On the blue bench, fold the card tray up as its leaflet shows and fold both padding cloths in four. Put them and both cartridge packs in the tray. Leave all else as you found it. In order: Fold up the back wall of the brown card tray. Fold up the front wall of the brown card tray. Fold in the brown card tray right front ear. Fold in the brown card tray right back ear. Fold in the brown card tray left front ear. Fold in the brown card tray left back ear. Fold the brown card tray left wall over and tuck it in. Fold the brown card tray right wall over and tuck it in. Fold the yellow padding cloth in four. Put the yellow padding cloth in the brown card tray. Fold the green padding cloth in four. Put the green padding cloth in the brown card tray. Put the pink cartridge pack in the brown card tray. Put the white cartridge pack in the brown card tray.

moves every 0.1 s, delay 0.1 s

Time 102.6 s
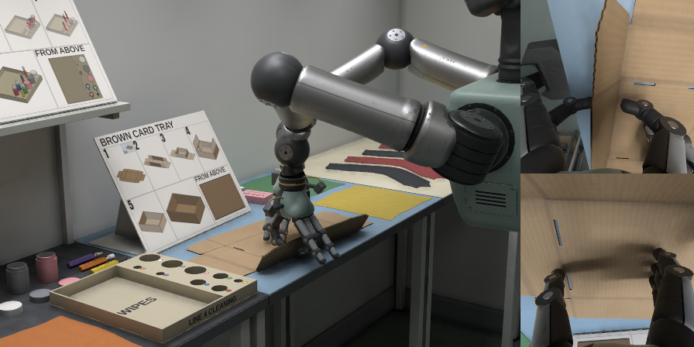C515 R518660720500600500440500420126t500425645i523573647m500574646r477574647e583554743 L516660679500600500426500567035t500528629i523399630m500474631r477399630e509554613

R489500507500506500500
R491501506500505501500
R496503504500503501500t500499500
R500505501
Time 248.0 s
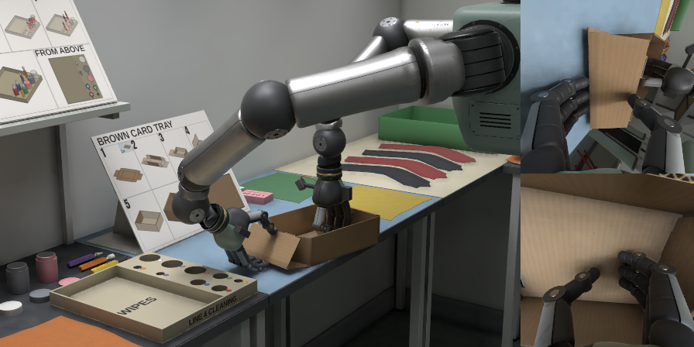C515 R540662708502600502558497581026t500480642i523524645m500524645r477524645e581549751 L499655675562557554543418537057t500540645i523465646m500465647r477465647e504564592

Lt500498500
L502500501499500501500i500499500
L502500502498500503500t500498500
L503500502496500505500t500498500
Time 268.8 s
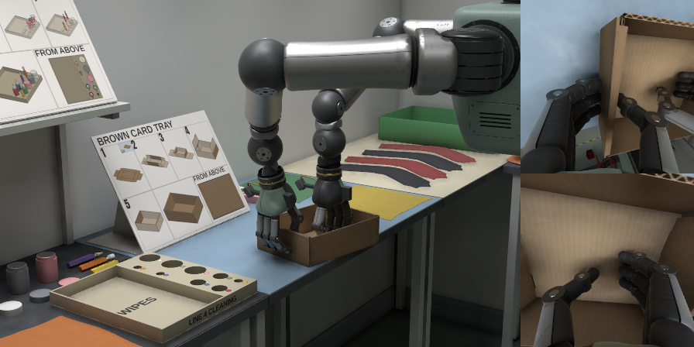C515 R540662707501600502558498581028t500479642i523525645m500525645r477525645e581549750 L512656686518597516573476564016t500519645i523485645m500485645r477486645e503548610

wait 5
L500497500500500501500t500467481i500512496m500511496r500512495
L500497501499500502500t500468481
L501497501499500502500t500469483i500511497r500511496
L501497502499500502500t500473485i500510497m500509497r500510496
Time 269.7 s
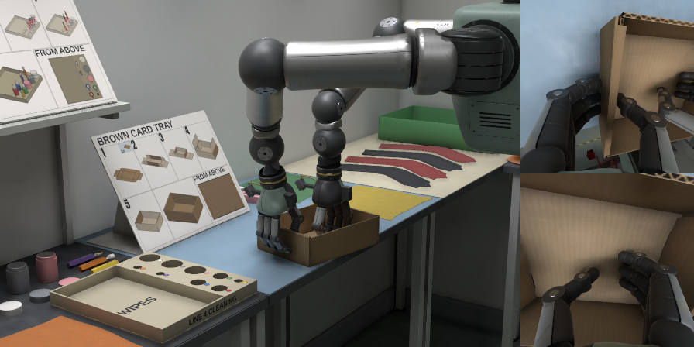C515 R540662707501600502558497581028t500479642i523525645m500525645r477525645e581549750 L512656686517598515574478564015t500518645i523485645m500485645r477486645e503548611

L501498502498500501500t500478489i500507498m500506498r500507498
L501498502498500501500t500486494i500504499m500504499r500504499
L502498502498500502500t500495499i500502500m500502500r500502500
L502499502498500503500t500501500i500501500m500501500r500501500
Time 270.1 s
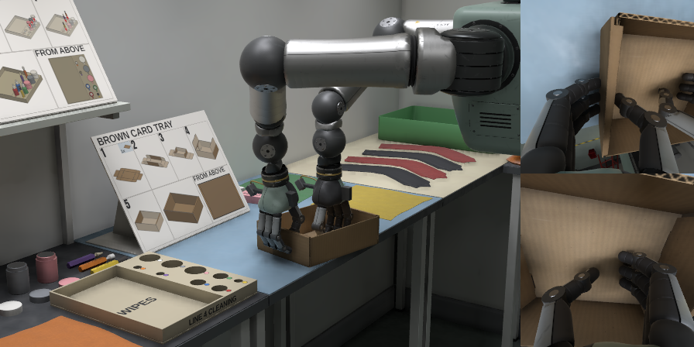C515 R540662707501600502558497581028t500479642i523525645m500525645r477525645e581549750 L513656686514598512574482565016t500518644i523483646m500484646r477484646e504547614

L502501502498500503500i500500499m500501499r500501499
L502503502498500503500t500499500i500502499m500502499r500502499
L502504502498500503500t500499499i500501499m500501499r500501499e502497512
L502504502497500503500t500501500i500499500m500499500r500500499e502498514
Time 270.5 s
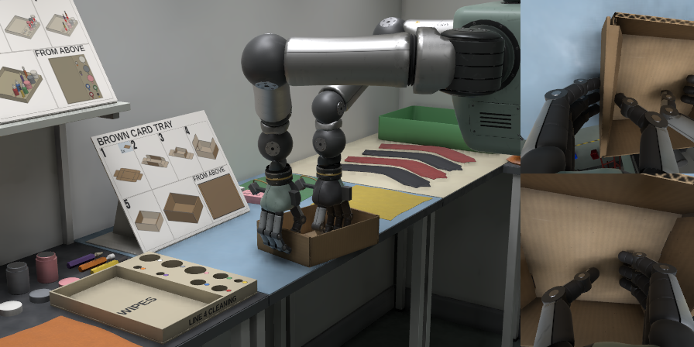C515 R540662707501600502558497581028t500479642i523525645m500525645r477525645e581549750 L513657686509599508575488565019t500519645i523482646m500483646r477483646e504547617

L503505502497500503500t500502500i500498500r500499500
L502506502497500503500t500502500m500499500r500499500
L502505502497501503500t500502500
L503504501497501503500
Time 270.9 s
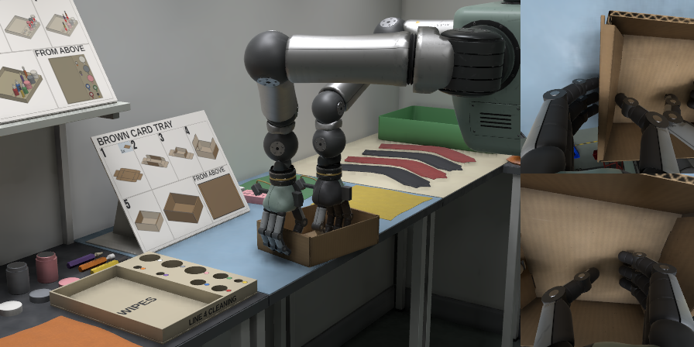C515 R540662707501600502558497581028t500479642i523525645m500525645r477525645e581549750 L513658687504600504575494566022t500521645i523480646m500481646r477481646e506546622

L502503500i500501500
Lm500501499
Lt500499500
Lr500501499
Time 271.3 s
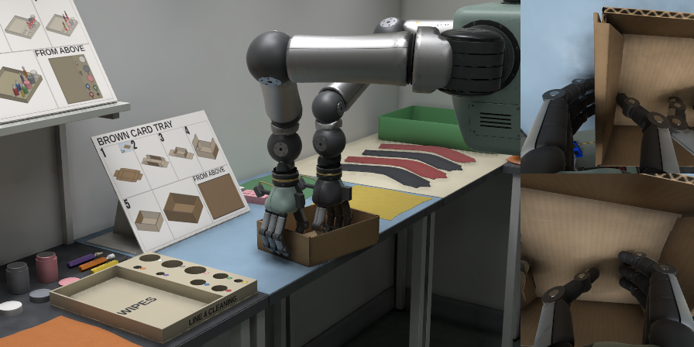C515 R540662707501600502558497581028t500479642i523525645m500525645r477525645e581549750 L513659687502600501576498565024t500522645i523480646m500480646r477481646e506546625

Li500499500m500498501r500499501
Lt500495498i500502499m500501500r500501500
L501500500501500499500t500489496i500505498m500505499r500504499
L500500500t500481492i500511497m500510497r500510497
L500500500501500499500t500474487i500516495m500514495r500515495
L500500499501500498500t500471485i500518494m500516494r500516494
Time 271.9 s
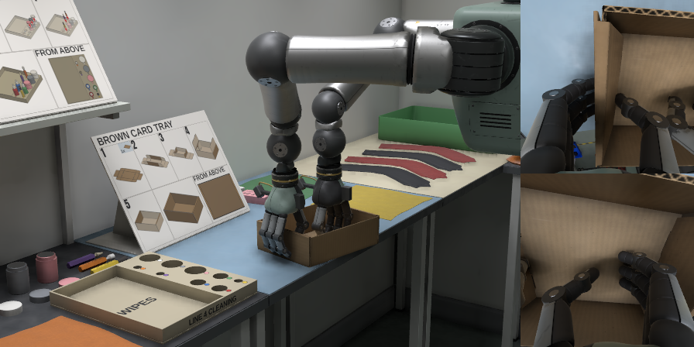C515 R540662707501600502558497581028t500479642i523525645m500525645r477525645e581549750 L513659687503600502576496565021t500519644i523480646m500481646r477481646e506547624

Lt500471484m500516494r500516494
L499500499501500499500t500470484i500518494m500517494r500517494
L500500500501500499500t500472485
L500499500501500499500t500473485i500517493m500516494r500516494
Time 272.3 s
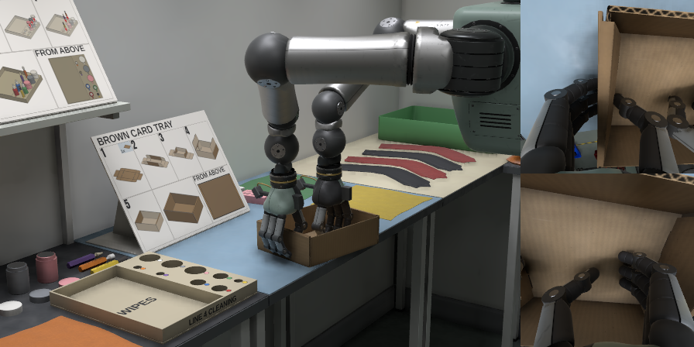C515 R540662707501600502558497581028t500479642i523525645m500525645r477525645e581549750 L513660687504600504575494565014t500515642i523483645m500484645r477484645e506547622

L501498501501500498500t500476487i500517494m500515495r500516494
L502498502501500498500t500480489i500517494m500515495r500516494
L502498502502500498500
L502498501t500479488i500516494
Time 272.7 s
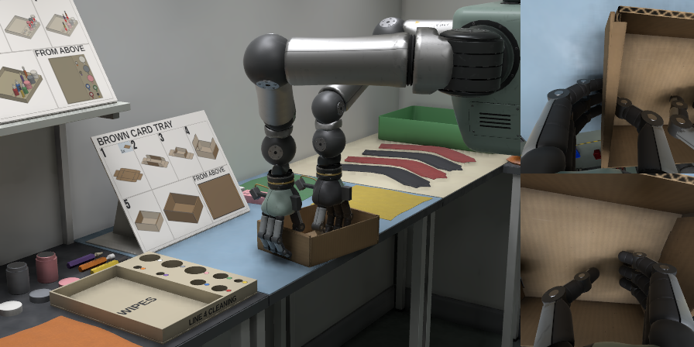C515 R540662707501600502558497581028t500479642i523525645m500525645r477525645e581549751 L512660686506600505575493566004t500509641i523487644m500487644r477488644e505547621

L502498502502500498500
hold
hold
hold
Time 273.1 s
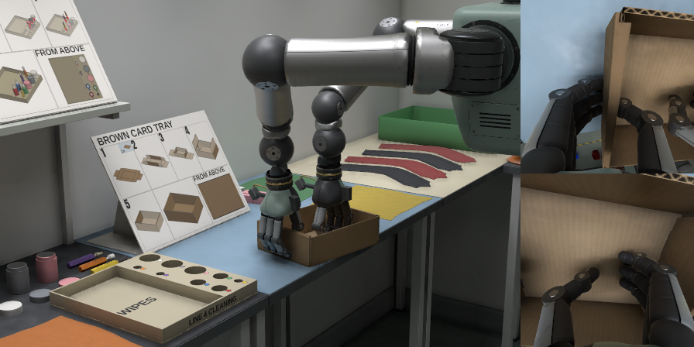C515 R540662707501600502558497581028t500479642i523525645m500525645r477525645e581549751 L512660686507600507575490566004t500510642i523488645m500488645r477488645e505547619

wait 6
L503499502499501501500
hold
L502499502498500502500
L502500502498500502500
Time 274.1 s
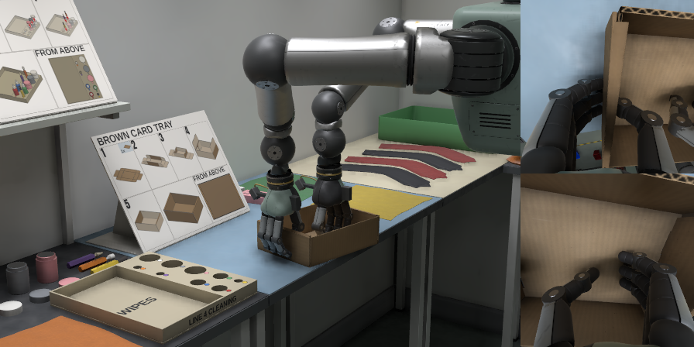C515 R540662707501600502558497581028t500479642i523525645m500525645r477525645e581549751 L512660686506600505575492565004t500510642i523488645m500488645r477489645e505547620

L502500502498500502500
L502500502498500502500
L502501502498500502500
L502501501498500502500t500479488i500516493m500514493
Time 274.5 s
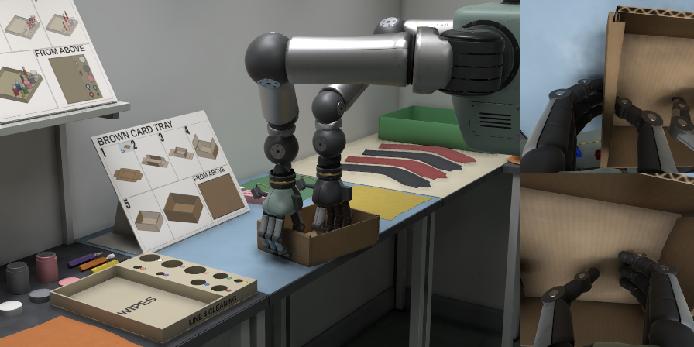C515 R540662707501600502558497581028t500479642i523525645m500525645r477525645e581549750 L512660686502600502575497566003t500509642i523488645m500488645r477489645e506547623

L502501501498500502500
L501501501498500502500
L501501501498500502500
L501502501498500502500
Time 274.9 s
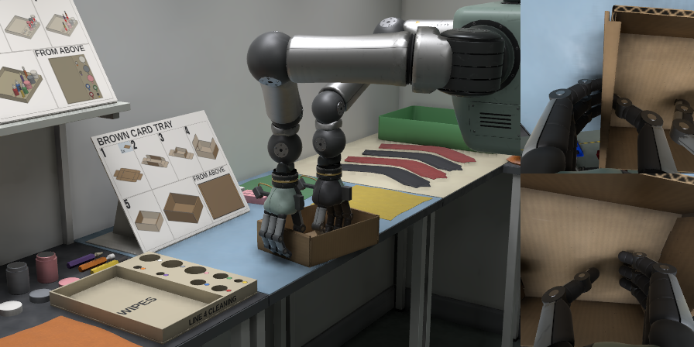C515 R540662707501600502558497581028t500479642i523525645m500525645r477525645e581549750 L512660686499600499575501566003t500509642i523488645m500488644r477489645e507546626

hold
hold
hold
Lt500480489m500514494
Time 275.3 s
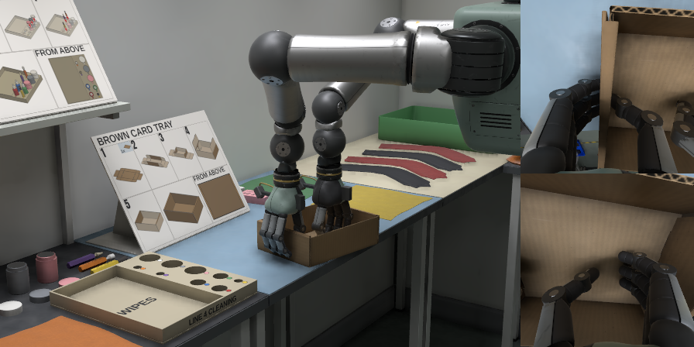C515 R540662707501600502558497581028t500479642i523525645m500525645r477525645e581549750 L512660686497600498575504566003t500509642i523488645m500488644r477489644e507546627

hold
hold
R503504502 L501501501
R503497502 L501500501
R503483501
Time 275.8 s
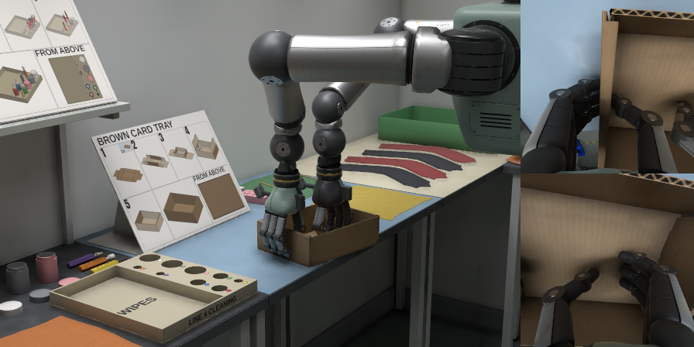C515 R540662708502600502558497581030t500478642i523525646m500526646r477526646e581549751 L512660686497600497575504566003t500509642i523488645m500488644r477489644e507546627

R502468499t500494501i500501500 L501499500
R502461499i500501500
R501461499t500498500
R502468500
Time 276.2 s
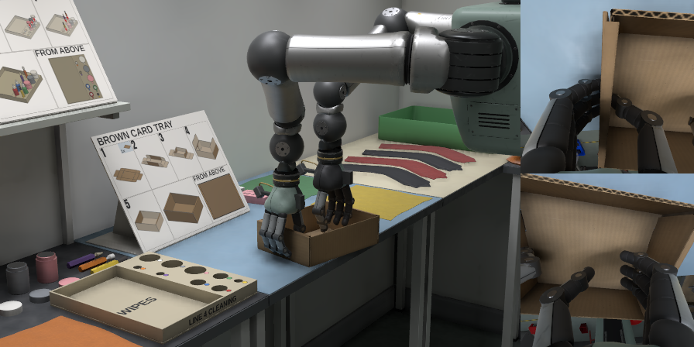C515 R540650708502600502558497581039t500471645i523527646m500527646r477528646e583541753 L512660686498600497575503566003t500510642i523488645m500489644r477489645e507546627

R503475500500501500500t500499500i500501500m500501500r500501500
R504479501500505500500
R506483502500510500500t500498500i500502500m500502500r500502500
R507484503500514500500e507490506
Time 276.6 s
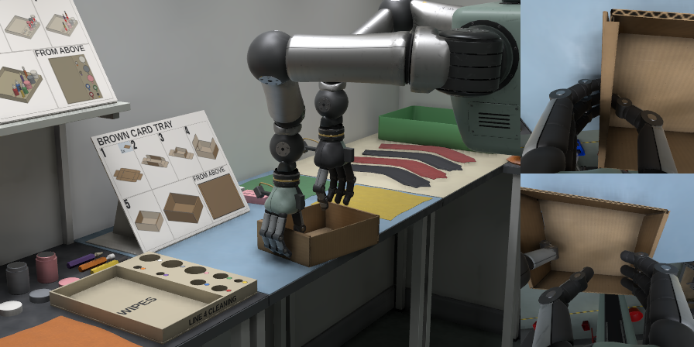C515 R541638708502600502561497579040t500470645i523528646m500528646r477528646e586534755 L512660686498600497575503566003t500510642i523488645m500489644r477489645e507546627

R510486504500516500500t500498500i500502500m500502500r500502500e506487503
R512488505500517500500m500502500e509490507
R513490506500517501500t500498500i500502500m500502500r500502500e511491509
R515492506500517501500m500502500e511493509
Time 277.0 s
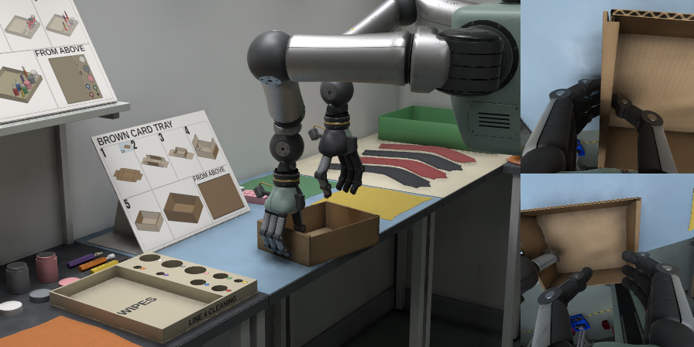C515 R545632710502600502578497563044t500468645i523530646m500530646r477530646e589529758 L512660686498600498575503566003t500510642i523488645m500489644r477489645e507546627

R515493507500518500500t500498500i500502500m500502500r500502500 Lt500481490r500515493
R514494506500518500500t500498500i500502500m500502500
R513494506500518500500t500498500i500502500m500502500r500502500e511495508
R513495506500517500500t500498500i500502500m500502500r500502500e511494508
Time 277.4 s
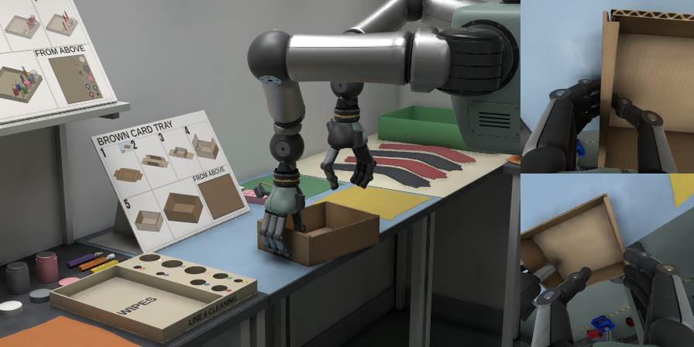C515 R551629713501600501592498539047t500467645i523532646m500532646r477532646e595527762 L512660686498600497575504566003t500510642i523489645m500489644r477489645e507546627

R513495505500517501500t500498500e512499510
R513495505499517501500t500498500i500502500m500502500r500502500e512500509
R513495506500517500500t500498500e511499508 Lt500479489i500517492m500516493r500517492
R513495505500517500500t500497500i500502500m500502500r500503500e510494505
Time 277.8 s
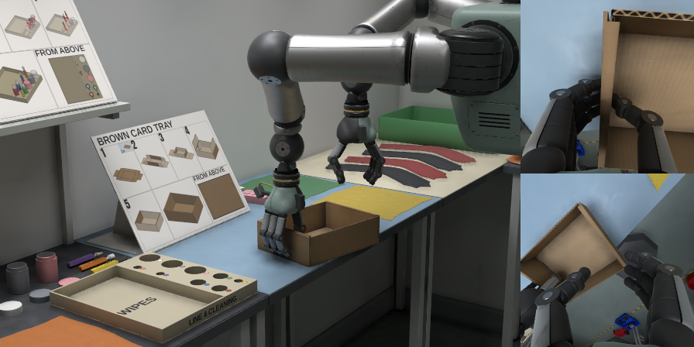C515 R556627716501600500599499514051t500465645i523533646m500534646r477533646e600525766 L512660686498600497575504566003t500510642i523489645m500489644r477489645e507546627

R513495505500518500500e511489504
R512495505500518501500t500497500i500503500m500503500e512492506
R513495505500517501500e512498507
R513495505500517500500t500498500i500503500m500503500r500502500e512500508
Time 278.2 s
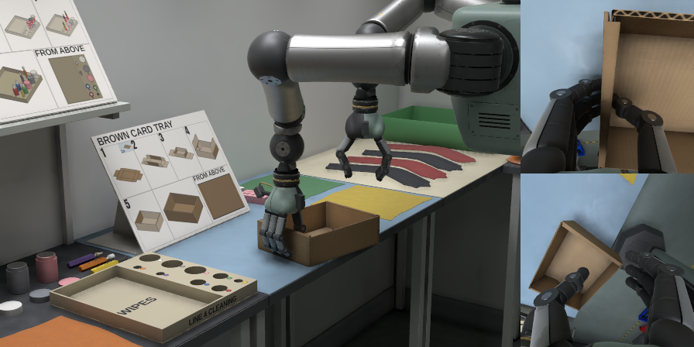C515 R561625719500600500599500486055t500463645i523535646m500535646r477536646e606522769 L512660686498600498575503566003t500510642i523489645m500489645r477490644e507546627

R512495505500516500500e512501508
R507497503500510500500e507500504
hold
R500499499
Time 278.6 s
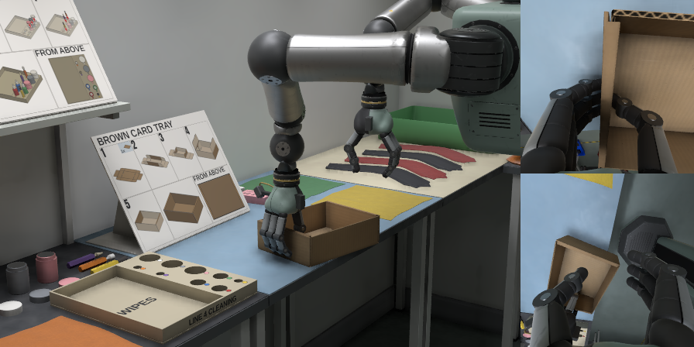C515 R566623721500600500594500465059t500461644i523538646m500538646r477537646e610522771 L512660686497600497575504566003t500510642i523489645m500489645r477490644e507546627

hold
R501499499
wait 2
L500500498
hold
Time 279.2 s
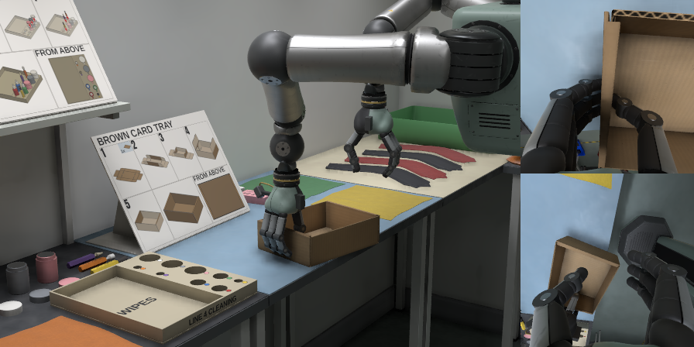C515 R566623721500600500594500465059t500461644i523538646m500538646r477537646e610521771 L512660686498600497575504566003t500510642i523489645m500489645r477490644e507546627

hold
hold
L497500504500499500500
L492500510500497500500
